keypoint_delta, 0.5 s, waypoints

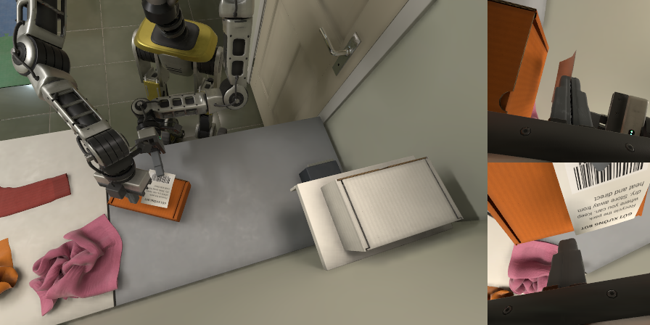R -236 629 113, -4 95 -32, 97 -3 -22, 0. L -178 636 191, 33 9 -94, 2 -100 -8, 0. Base. Camera 757, 10 93 34, 99 -11 0

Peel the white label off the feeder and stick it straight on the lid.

R515497490489501505497503503 L470522495490505497490497496 B500500500
